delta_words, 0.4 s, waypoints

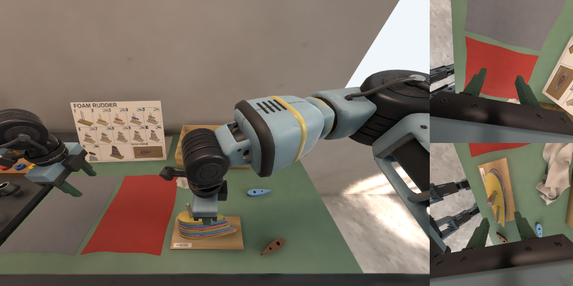R -19 386 158, 0 100 0, 0 0 100, 52. L -403 390 238, 1 100 1, 0 -1 100, 59. Base. Head 0 43. Camera 586, 0 68 73, 100 0 0

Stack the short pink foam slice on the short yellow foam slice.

R right 140 away 42 cw 25 L right 0 tipaway 0 B500500500 E500499
